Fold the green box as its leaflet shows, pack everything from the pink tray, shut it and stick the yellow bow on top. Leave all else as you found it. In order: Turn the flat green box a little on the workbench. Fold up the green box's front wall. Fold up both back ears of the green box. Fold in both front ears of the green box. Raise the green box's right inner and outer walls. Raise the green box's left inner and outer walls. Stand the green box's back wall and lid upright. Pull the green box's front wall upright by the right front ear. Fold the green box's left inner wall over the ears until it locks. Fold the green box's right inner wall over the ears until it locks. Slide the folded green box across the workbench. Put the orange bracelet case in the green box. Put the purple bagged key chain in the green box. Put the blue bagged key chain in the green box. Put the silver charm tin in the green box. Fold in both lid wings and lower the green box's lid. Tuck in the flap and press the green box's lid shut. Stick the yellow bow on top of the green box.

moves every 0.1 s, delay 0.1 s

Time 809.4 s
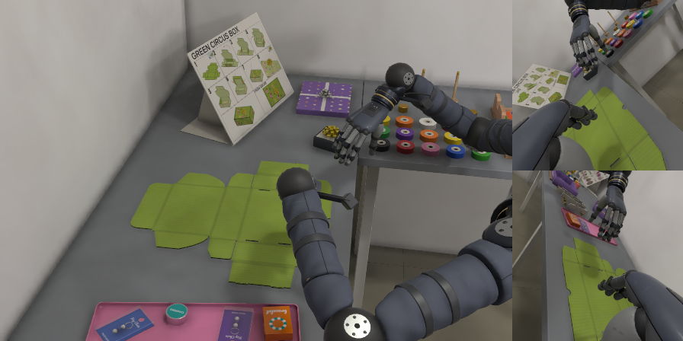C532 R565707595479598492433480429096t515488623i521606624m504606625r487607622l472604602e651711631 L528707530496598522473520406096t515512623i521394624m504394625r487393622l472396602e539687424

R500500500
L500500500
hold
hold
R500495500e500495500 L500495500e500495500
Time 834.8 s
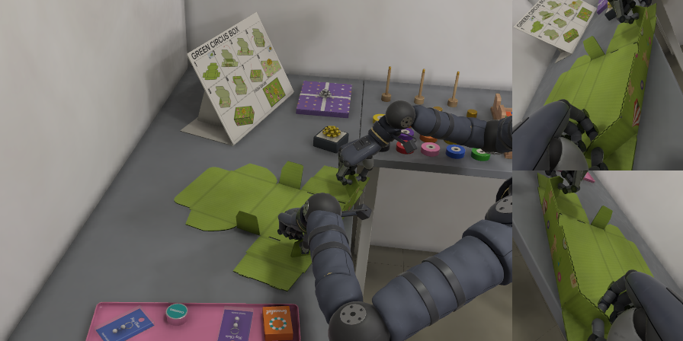C532 R560730597490599506407492464000t517537605i519552607m507544566r491540559l479540553e660710625 L524730533489599506519508402000t518462605i520447607m506457566r490460559l479460553e541685426

R486497492505471501500 L500496516498529504500
R488497491505471500500t502509497i502492495m500501498r499501499l500501499 L502498515497530505500t501493497i497508495m500499498r499499498l500499498e490495522
R489497488506470500500 L504499515497530505500
R490498487506470500500 L507499515497529505500
R492500485506471500500t501508496i502491494r500501499 L509500515497529505500t501492497i496508495m500499499r500498499
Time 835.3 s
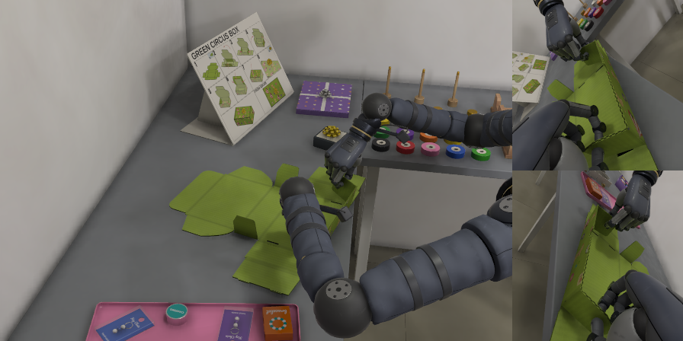C532 R553728591484598509443498418000t518538606i519552608m507545563r490542557l478541551e644705625 L526728542484598509461502408000t518462605i525449607m506456563r490458556l478459551e535683439

R495501483506471500500 L511501514497529506500
R497502481507471500500 L514502513496529506500
R500504479507472500500 L519504511496529506500t504491496i501508495
R503506478507474500500 L520506509496527506500
R503505486505483500500 L514505505498517504500
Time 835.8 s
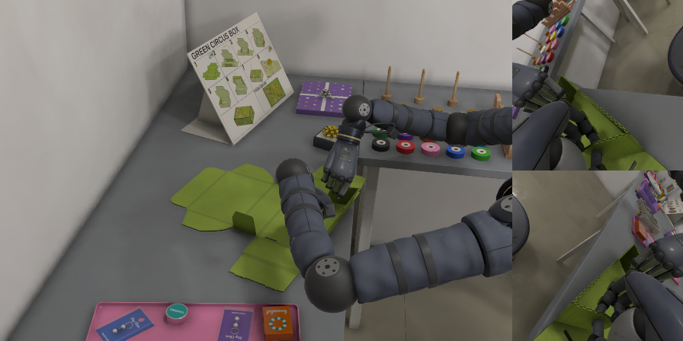C532 R551729582480597511487509401000t517537606i519552608m507545563r490542556l478541551e634703622 L532729548480597512423492437000t516463606i520448608m506455563r490457555l478459551e533684451

L505503502499506502500
hold
hold
R498500507498509500500t502507497i501493496 L493500497501491498500t503493496i500507495e500497491
R497498514495516500500t501503499i500498499 L485498494503482496500t501497499i500502499
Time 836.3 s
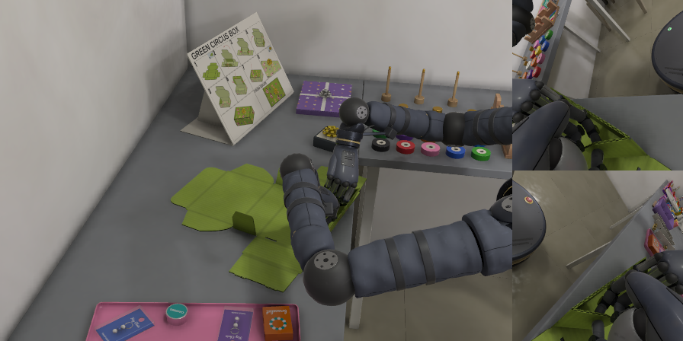C532 R552730580479597512497512401000t516536606i519552608m507545563r490542556l478541551e631702620 L534730549479597512418489445000t517463606i520448608m506455563r490457555l478459551e532684455

R498498517494519500500t500499500i500501500 L482498490503478495500t500501500i500499500
R500498517495519499500t500497500i500503500 L484498488502479495500t500502500i501498500
R502498516496517499500t500495500i500504500 L486499487502481495500t500505501i500496500
R504499515496515500500t500494501i500505500 L488499487502483496500t500505500i500495500
R505500514497514500500t499489501i498514500m500499505r500500503l500499502 L485500491501487496500t500511501i499486500m500501505r500502504l500501504
